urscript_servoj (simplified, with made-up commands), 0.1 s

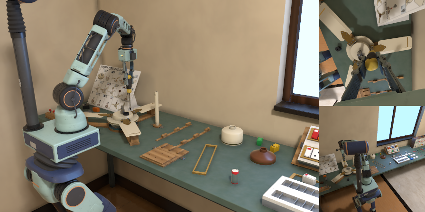R joints 14 33 47 84 -23 74 -59, 529 169 260, -1 2 -100, 100 7 -1, 31. Torso joints 322. Base. Camera -651 -1167 689, 69 65 -31, 67 -74 -3
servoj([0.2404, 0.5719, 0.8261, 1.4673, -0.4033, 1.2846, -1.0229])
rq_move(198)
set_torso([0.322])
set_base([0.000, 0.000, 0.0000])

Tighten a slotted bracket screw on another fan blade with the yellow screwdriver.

servoj([0.2810, 0.6180, 0.9179, 1.4489, -0.4728, 1.3234, -1.4551])
rq_move(215)
